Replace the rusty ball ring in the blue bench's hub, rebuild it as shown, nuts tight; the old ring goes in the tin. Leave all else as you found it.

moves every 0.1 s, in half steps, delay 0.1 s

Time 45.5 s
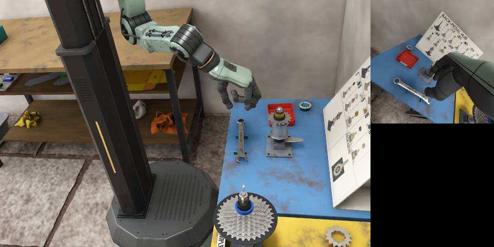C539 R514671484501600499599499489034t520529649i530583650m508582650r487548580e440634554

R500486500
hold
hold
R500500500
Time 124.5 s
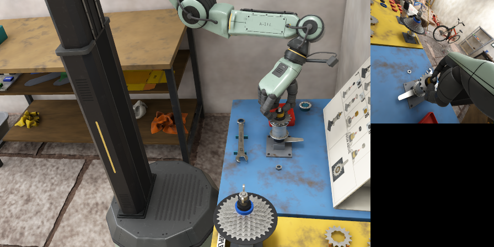C539 R543684476496600498420496441010t523535628i524575630m508552586r487548576e487620535

R499500498499428498500t500508497i501491496m500500496r500500497
R499500498500426500500m500500496r500500497
R499500498500426500500t500510497i502489496m500500496r500501497
R499500498499426498500t500510496m500500496r500501497
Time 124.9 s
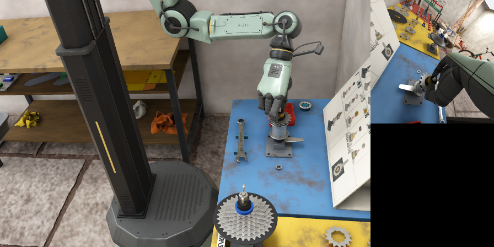C539 R542684476498600497457496410010t523535628i524576630m508552582r487548573e474627541

R501500497499428498500
R501500497499430498500i502489495m500501497r500501497
R502500499499434498500
R502500499499436498500
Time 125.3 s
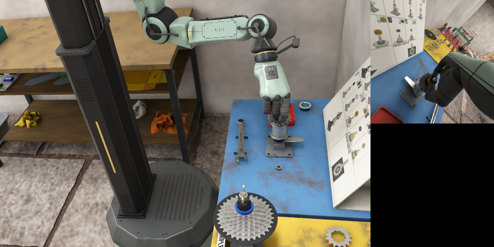C539 R542684475500600496517496402010t522536628i524576631m508553577r487550569e455633547

R502500499501440497500m500501499r500502499
R502500499499444498500
R502500499500446500500
R502500499500448500500
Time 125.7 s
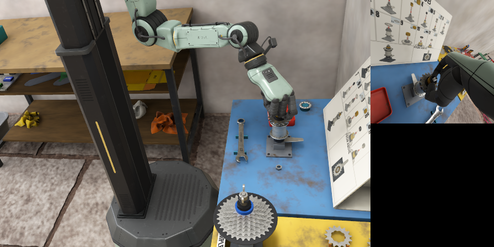C539 R543684475502600496554496416010t522536628i524575631m508554576r487552568e450633548

R502500499500448500500
R502500499500448500500
R502500499500446500500
R503500501500446500500
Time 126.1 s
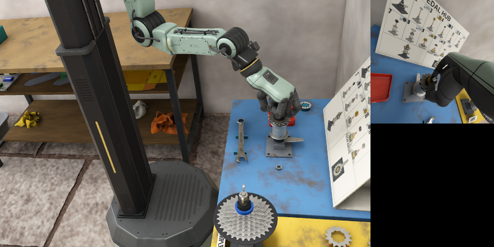C539 R543684475503600498583496444010t522536628i524575631m508554576r487552568e449633546

R503500501500444500500
R503500501502440499500
R503500501503436501500
R503500501501432502500
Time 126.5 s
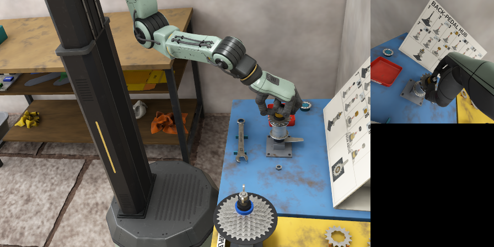C539 R544684475504600500599496490010t522536628i524576631m508554576r487552568e455631536

R503502501500428500500
R502500504500426500500
R502500504501426502500
R502502504501426502500
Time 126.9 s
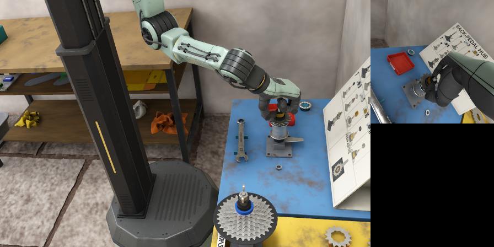C539 R544684475504600501590496544010t522536628i524576631m508554576r487552568e465625522

R502500504500426500500
R502500504500426500500
R502500504501426502500
R500500504499430503500
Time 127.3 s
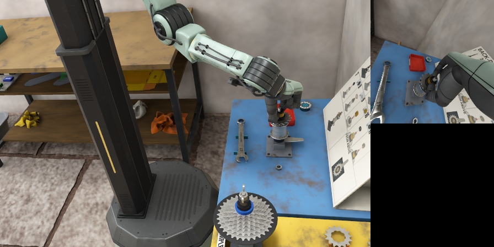C539 R544684475503600503558495582010t522536628i524575631m508554576r487552568e475616511

R500500504498434501500
R499500503500440500500
R499500503500448500500
R499500503498460501500
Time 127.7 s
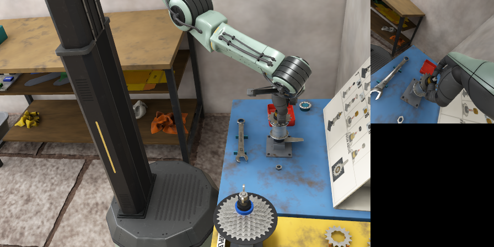C539 R544684476501600504510496599010t522536628i524575631m508554576r487552568e489602502

R499500503498472501500
R499500503498484501500
hold
hold
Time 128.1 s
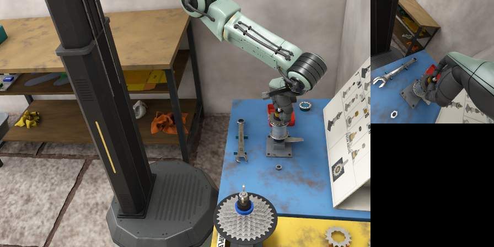C539 R544683476500600504487496599010t522535628i524575631m508554576r487552568e497593499

Rt501508497i502491496
R498500501500506500500t500503499i500497499
R500502500500512500500t500499500i500501500
R500502500500518500500
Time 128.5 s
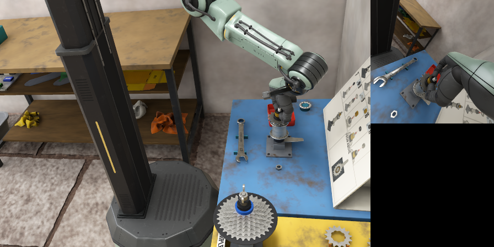C539 R544683476500600504489496599011t522535629i523576631m508554576r487552568e496594499

R500500500500532500500t500499500i500501500
R500502500500544500500t500499500i500501500
R499502498500554500500t500497500i499503500
R499502498498562501500t501495500i499504499
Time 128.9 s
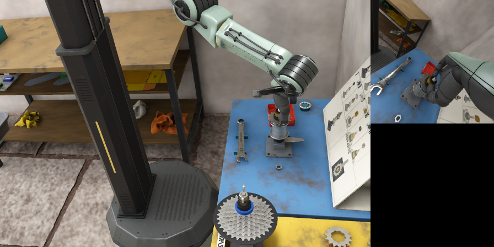C539 R545683476500600504515496599014t521533629i523578631m508554576r487552568e487605503

R497502499500570500500
R497500499499574498500t501499500i500502500m500499504r500498503
R498500496499576498500t500502499m500500507r500497507
R499500498499576498500m500500507r500497508
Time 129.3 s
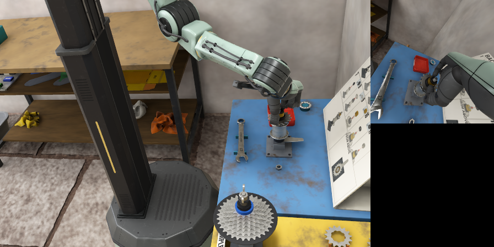C539 R544684476501600503557496582020t522529629i523581630m508554577r487552568e476616511

R497500499499576498500t500501500m500500507r500498507
R497500499499576498500m500499506r500499505
R497500499499576498500m500499505
R499500498499576498500r500500502
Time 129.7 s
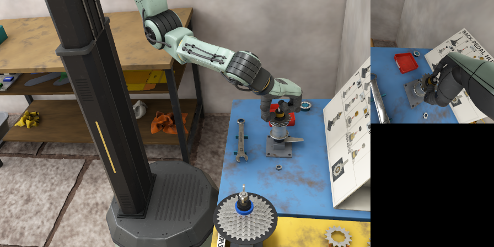C539 R544684475503600502592497538018t522531629i523582631m508553586r487548577e463626525

R499500498499572498500
R497498499497568499500
R498498501497564499500
R500498500497558499500m500500501
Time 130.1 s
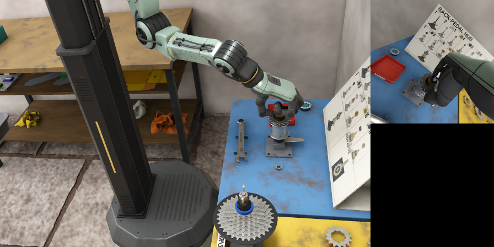C539 R543684475503600500598497479017t522531629i523582631m508553589r487548579e452632541

R499500498499556498500
R497500499500554500500
R498498501498552501500
R499500503498552501500
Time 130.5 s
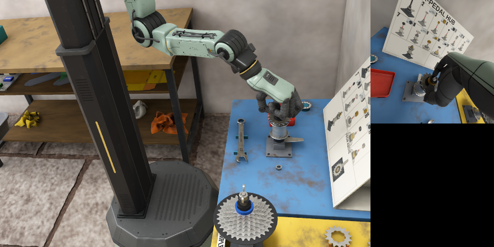C539 R543684475503600499583497444017t522531629i523582631m508553590r487548579e450633546

R501500502497552499500
R500500500497552499500
R498500501500554500500
R501498502500556500500
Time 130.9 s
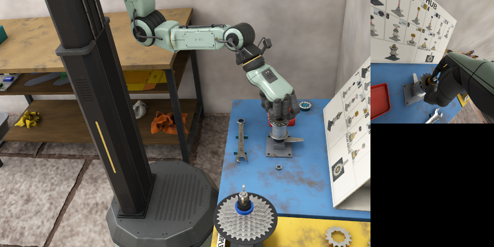C539 R543684475502600496555496416017t522531629i523582631m508553590r487548579e450633548

R501500502501560502500
R501502502501564502500
R501500502500570500500
R501500502500574500500
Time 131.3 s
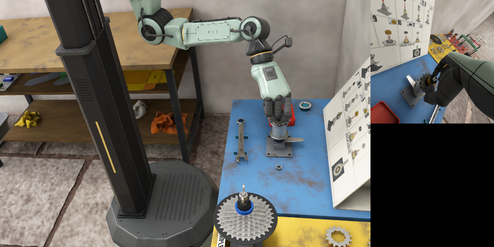C539 R542684475501600496512496401017t522531629i523582631m508553590r487548579e457632546

R502500504501574502500
R502500504501574502500
R501500502501576502500
R501500502504576503500
